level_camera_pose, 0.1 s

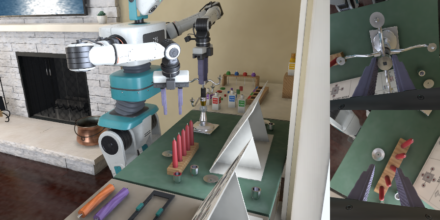R 11 425 1177, 1 97 26, 100 0 -7, 46. L 164 393 1490, 0 100 0, 50 0 87, 31. Base. Camera 1426, -2 34 94, 100 5 0
R503606544501597526600500493046 L541598623500600500550500587031 B500500500

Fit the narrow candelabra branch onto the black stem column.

L541599623500600500550500587021
